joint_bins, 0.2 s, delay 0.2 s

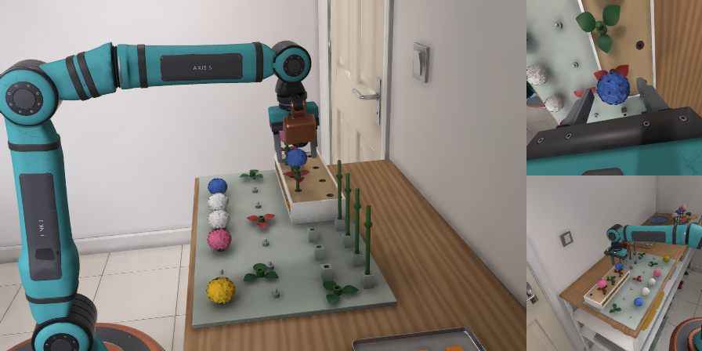R joints -9 0 94 1 84 95, 663 105 155, 4 3 -100, 100 7 4, 72. Camera 572 -1054 595, 1 92 -39, 100 -3 -7

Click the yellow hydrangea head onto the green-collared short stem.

139 122 134 127 131 117 166
